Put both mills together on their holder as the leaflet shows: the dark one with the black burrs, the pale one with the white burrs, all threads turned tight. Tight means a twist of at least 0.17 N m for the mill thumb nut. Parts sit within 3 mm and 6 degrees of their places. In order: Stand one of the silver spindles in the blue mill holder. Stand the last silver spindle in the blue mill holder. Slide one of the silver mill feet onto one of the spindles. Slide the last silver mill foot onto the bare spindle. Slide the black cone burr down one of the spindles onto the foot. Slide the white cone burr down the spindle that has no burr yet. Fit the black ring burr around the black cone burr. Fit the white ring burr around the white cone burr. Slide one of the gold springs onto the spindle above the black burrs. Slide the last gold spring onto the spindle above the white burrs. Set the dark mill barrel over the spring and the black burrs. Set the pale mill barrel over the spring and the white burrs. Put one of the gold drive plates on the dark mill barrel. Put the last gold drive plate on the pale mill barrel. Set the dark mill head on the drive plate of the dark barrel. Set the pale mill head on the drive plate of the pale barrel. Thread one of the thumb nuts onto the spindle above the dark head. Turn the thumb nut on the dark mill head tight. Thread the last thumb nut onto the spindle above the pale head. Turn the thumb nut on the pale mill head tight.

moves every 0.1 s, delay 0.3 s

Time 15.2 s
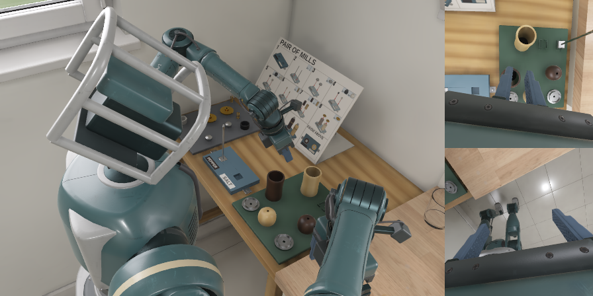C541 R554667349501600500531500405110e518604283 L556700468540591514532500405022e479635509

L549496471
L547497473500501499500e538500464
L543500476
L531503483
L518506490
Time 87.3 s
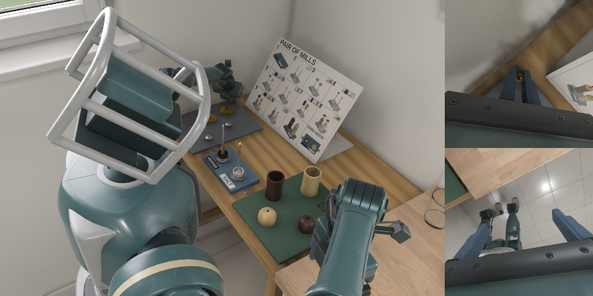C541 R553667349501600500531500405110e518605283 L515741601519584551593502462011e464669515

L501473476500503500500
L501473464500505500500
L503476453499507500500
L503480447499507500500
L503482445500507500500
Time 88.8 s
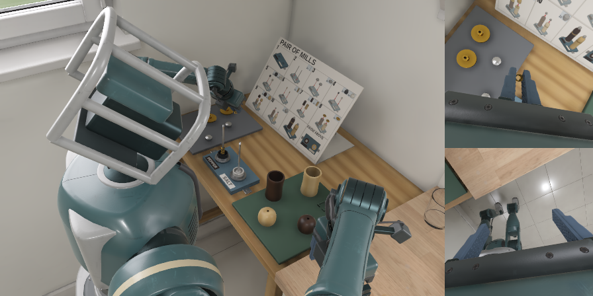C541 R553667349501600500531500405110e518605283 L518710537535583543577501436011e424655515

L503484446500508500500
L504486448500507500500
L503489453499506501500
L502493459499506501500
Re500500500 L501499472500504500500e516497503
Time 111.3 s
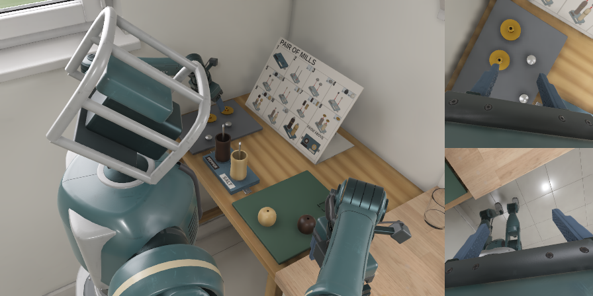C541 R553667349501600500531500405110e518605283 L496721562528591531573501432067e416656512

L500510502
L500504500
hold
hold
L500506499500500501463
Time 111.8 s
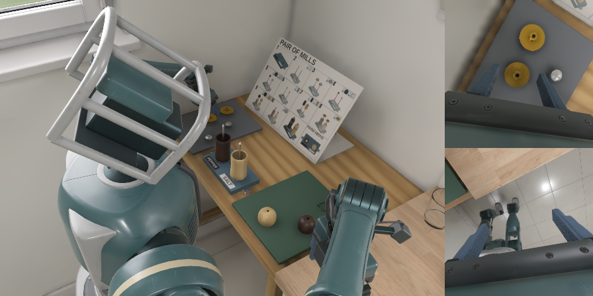C541 R553667349501600500531500405110e518605283 L494732570528591532574501432067e420656513

L500513499499499501500
L501516500
L500515500
L500510500
L500503500
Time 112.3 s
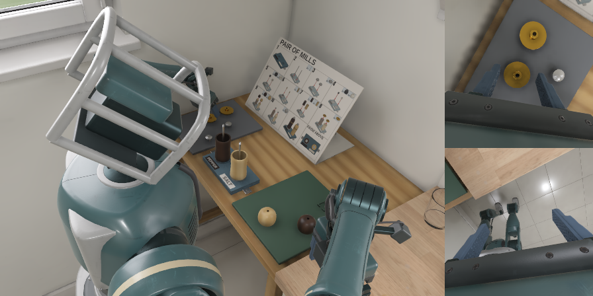C541 R553667349501600500531500405110e518605283 L494736569527591531574501433054e422656514

hold
hold
L500500500500500500470
hold
hold
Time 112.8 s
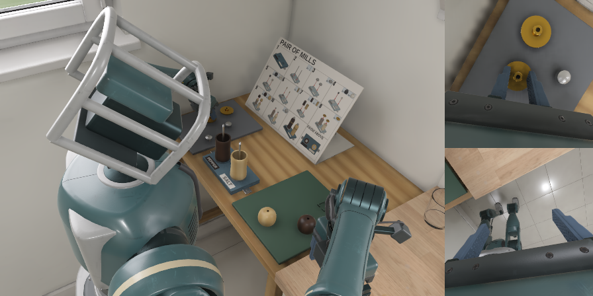C541 R553667349501600500531500405110e518605283 L494739569527591531574501433030e423656515

hold
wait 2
L500499500
L500493500
L500485499
L502472493500501500500
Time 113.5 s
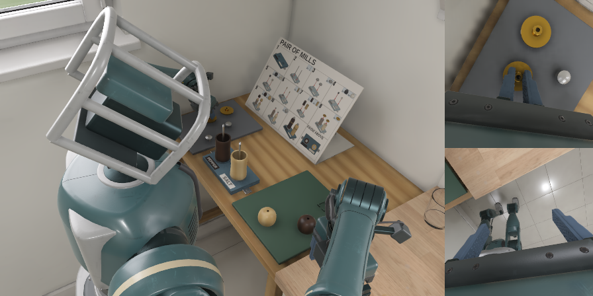C541 R553667349501600500531500405110e518605283 L494739569527591531574501433014e423656515

L504462485500502500500
L506458475500502500500
L508459467500503500500e482502491
L509463462500503500500e485504492
L510467459500504500500e490503495
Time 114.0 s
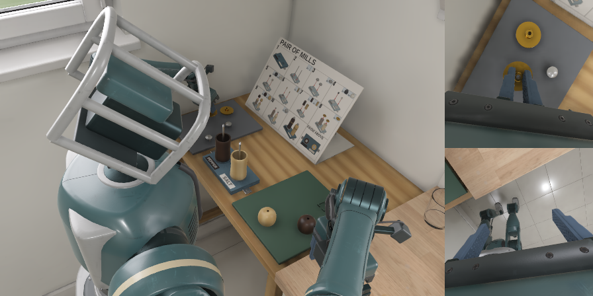C541 R554667349501600500531500405110e518605283 L495726565527591531573501432014e416655512

L511471456499504500500e495501497
L512473453499504500500e496502498
L512475453499504500500
L511476454500504500500
L511479455500504500500
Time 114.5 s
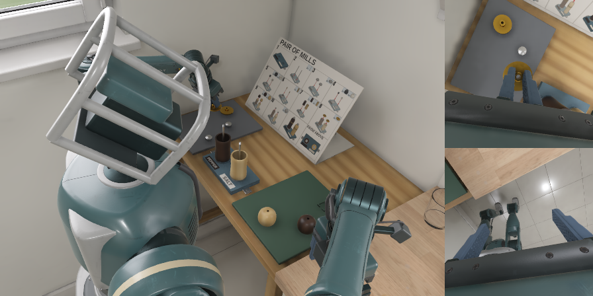C541 R553667349501600500531500405110e518605283 L500708544529591530569501428014e411657509

L510482457499504500500
L509489462499504500500
L507497470499503500500
L505506481
L502510491500501500500
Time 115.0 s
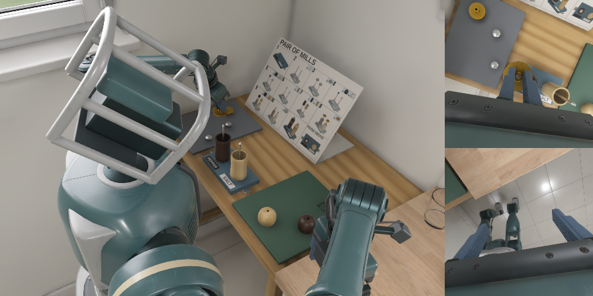C541 R553667349501600500531500405110e518605283 L505696520532591528564501423014e414656511

L500508498
hold
hold
hold
L501501500
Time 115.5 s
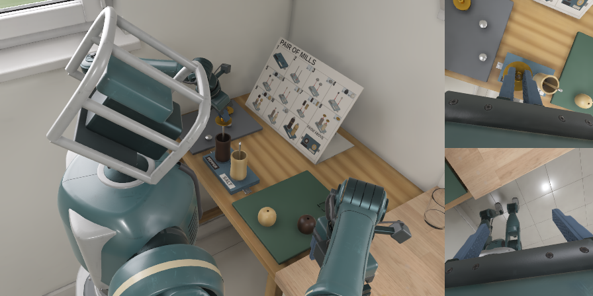C541 R553667349501600500531500405110e518605283 L506699513532591527562501421014e415655511

L501504500
L500507500
L500511500
L499518500
L500525499
L500528499
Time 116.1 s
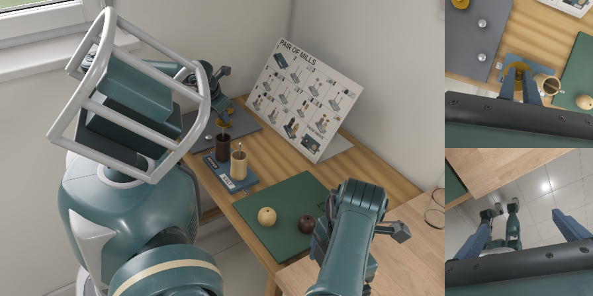C541 R553667349501600500531500405110e518605283 L507702513532591527562501421014e415655511

L500527500
L499520500
L499512500
L500505500
hold
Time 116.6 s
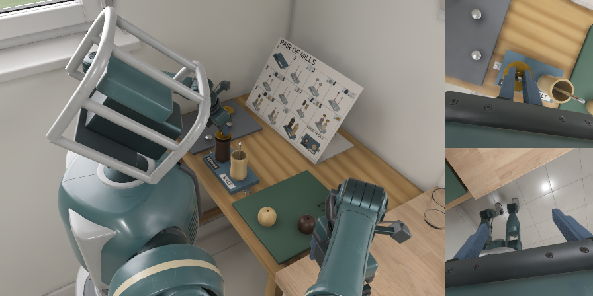C541 R554667349501600500531500405110e518605283 L506715513532591526561501421014e416655512

hold
L500501500500500500516
hold
hold
hold
hold
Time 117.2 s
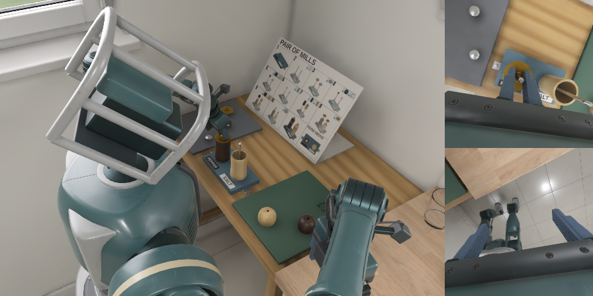C541 R553667349501600500531500405110e518605283 L506716513533591526561501421018e416655512

hold
L500496500
L500489500
L500477502e498503498
L500464505e498503498
L501459513500499500500e500502500
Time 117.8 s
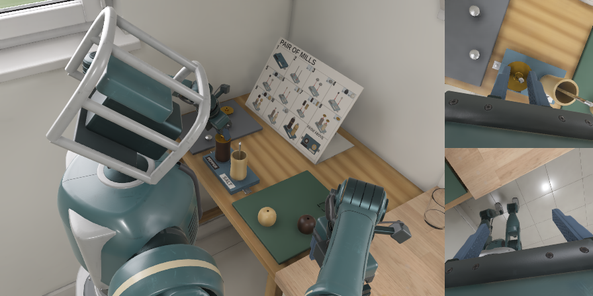C541 R553667349501600500531500405110e518605283 L506715513533591526561501421030e416655512

L501465523e502502500
L502479533500498500500
L502495542500497500500
L502510547500497500500
L502520549500497500500
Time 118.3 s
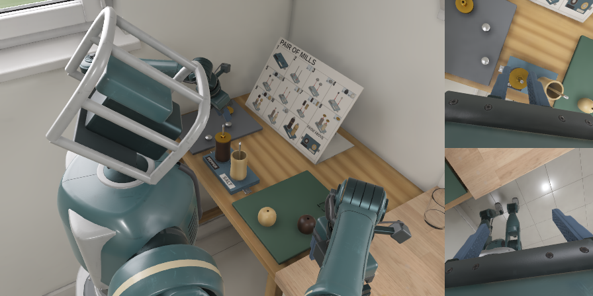C541 R553667349501600500531500405110e518605283 L507698520532591527562501422030e415656511

L502526548501497500500
L503529548501497500500
L502530548
L502530547501498500500
L502530547501497499500
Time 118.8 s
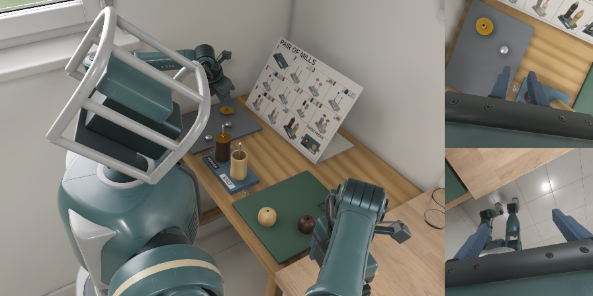C541 R553667349501600500531500405110e518605283 L508705545530591529567501425030e419655513

L503531546500497499500
L502531544500497500500
L502531541501497500500
L502527533
L501521521
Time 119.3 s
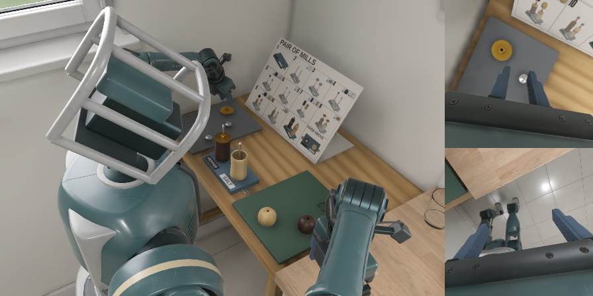C541 R553667349501600500531500405110e518605283 L509721570529591529570501429030e432656517

L501513510
hold
hold
hold
hold
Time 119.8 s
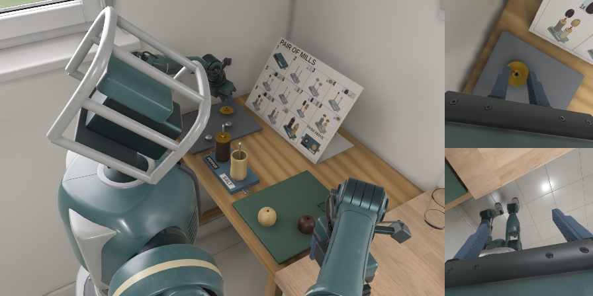C541 R554667349501600500531500405110e518605283 L510732582529591531571501430030e442658518

L500508500500499500500
L500514500
L500517500
L499516500
L500510500
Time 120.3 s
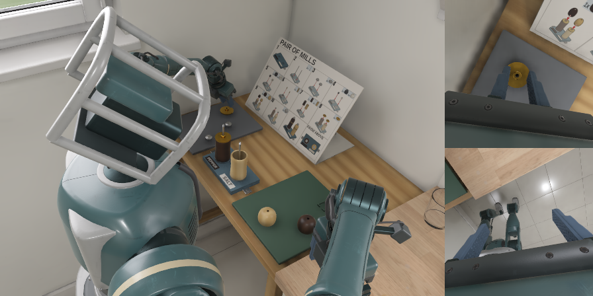C541 R553667349501600500531500405110e518605283 L510735582528591531572501431030e443659518

Le504497501
hold
hold
hold
L499500500500500500470
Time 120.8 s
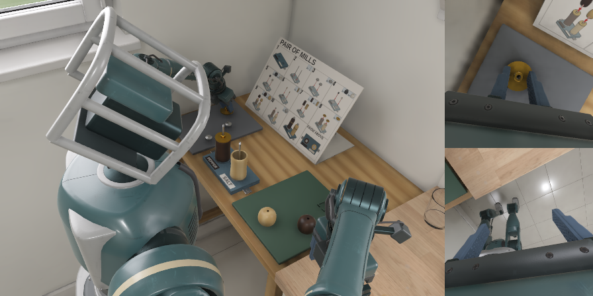C541 R553667349501600500531500405110e518605283 L510739582528591531572501431030e445659518

hold
L500500500
hold
hold
hold
L500499500
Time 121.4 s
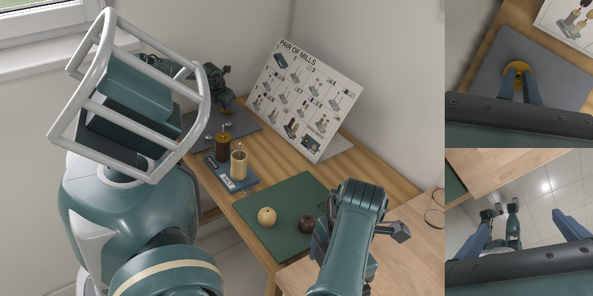C541 R553667349501600500531500405110e518605283 L510740582528591531572501431015e445659518

L500493499
L500483498
L501470490
L503462479500501500500
L504461467500502500500
L504464459
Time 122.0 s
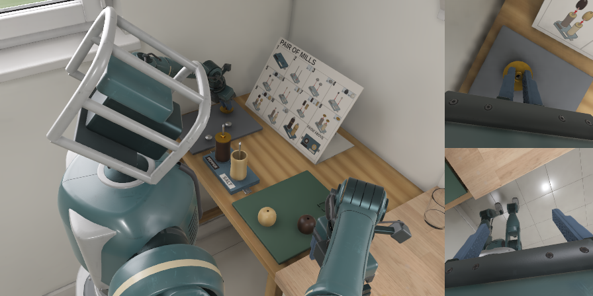C541 R554667349501600500531500405110e518605283 L510735581528591531572501431015e441657518

L505469453499502500500
L506474449499503500500
L506478447
L506481446500502500500
L506482446500503500500
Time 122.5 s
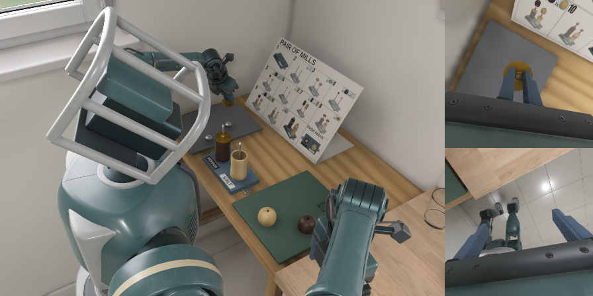C541 R553667349501600500531500405110e518605283 L512716561530590530570501428015e427655516

L506482446499503501500
L506483445499503501500
L507483445499503500500
L507483445499503500500
L506483446
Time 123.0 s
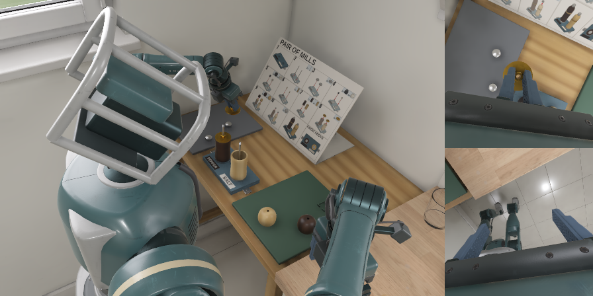C541 R553667349501600500531500405110e518605283 L515705533531590530567502426015e423655515

L506486448499502501500
L505489451499503500500
L505495457
L504501464500502500500e522494503
L502508477e515496501
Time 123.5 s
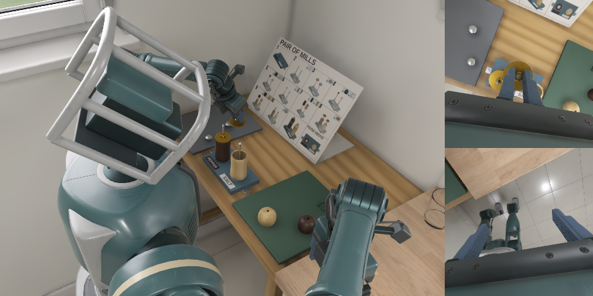C541 R553667349501600500531500405110e518605283 L518696505532590528564501423015e432653517

L501511489e506499501
L501508497
L500503500
hold
hold
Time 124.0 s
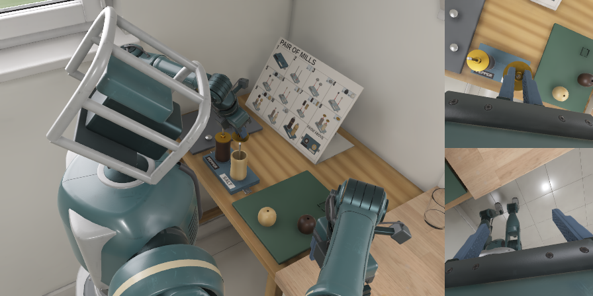C541 R554667349501600500531500405110e518605283 L519698491533590527562501421015e438652518

L500502500
L499505499
L499508499
L500511500
L500518500
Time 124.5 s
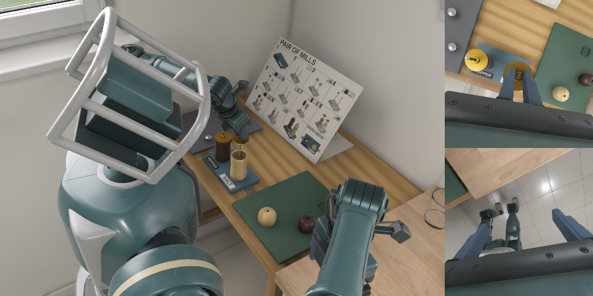C541 R553667349501600500531500405110e518605283 L519699492533590527562501421015e438652518

L500525501
L500527500
L500526500
L500519500
L500512500
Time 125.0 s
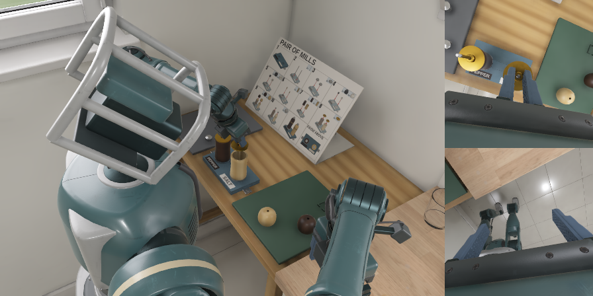C541 R553667349501600500531500405110e518605283 L519709491533590527562501421015e438654518

L500506500
hold
hold
hold
L500501500499500501540
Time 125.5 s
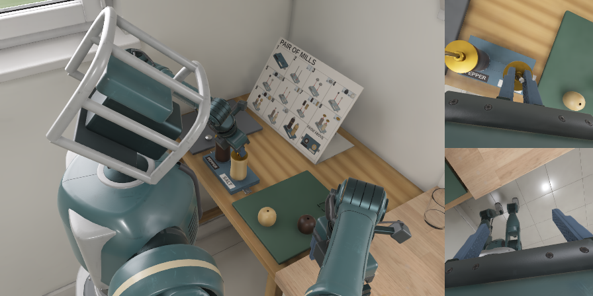C541 R553667349501600500531500405110e518605283 L519716491534590527562500421015e439655518

L499501500499500501540
L500501500500500500540
L500501500500500500540
L500501500500500500534
hold
hold
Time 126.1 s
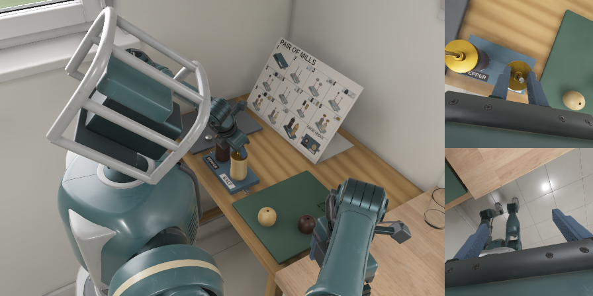C541 R553667349501600500531500405110e518605283 L519716491534590527562500421037e439655518

hold
hold
hold
L499497499
L497491497
L494480493
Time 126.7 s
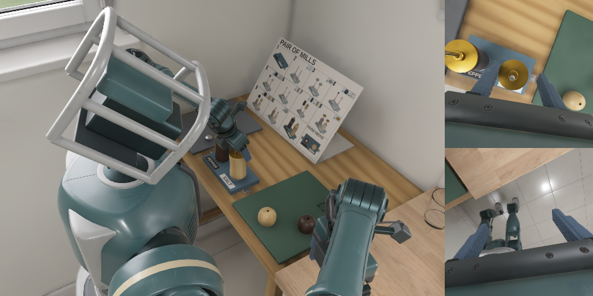C541 R553667349501600500531500405110e518605283 L519716491533590527562500421067e439655518

L492469486500501500500
L495466480500502500500
L503471474500504500500
L515483470500505500500e538488501
L527496466500506500500
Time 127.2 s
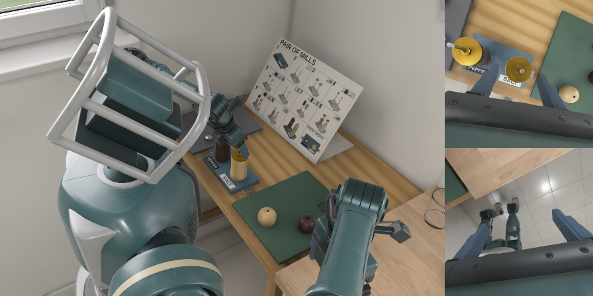C541 R553667349501600500531500405110e518605283 L516706487534590526561500421067e439653518

L534507466500507501500
L538515468500508500500
L539520470500508500500
L540522470500508500500
L540523471500508500500e546507483
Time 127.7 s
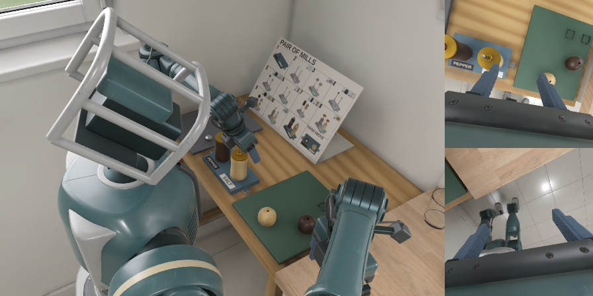C541 R554667349501600500531500405110e518605283 L528702470536590523552501415067e465650516

L540524471499508499500e542508480
L540524472499507499500
L539525472500507500500
L538524473500507500500
L535525475500507500500
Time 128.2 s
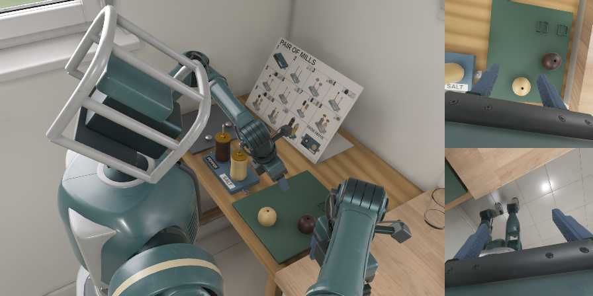C541 R553667349501600500531500405110e518605283 L549714454539591517539500408067e490654506

L527522481500506499500
L516517489499504499500
L508511496
L503505499
hold
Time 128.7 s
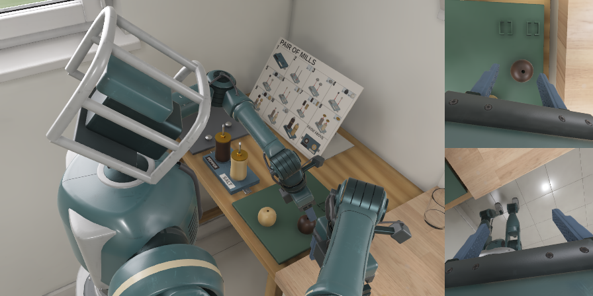C541 R554667349501600500531500405110e518605283 L566727441540591513529501404067e503661495

hold
L500500501
hold
L500501500
L500506500501500500500
L500513500e502502498
L500520500
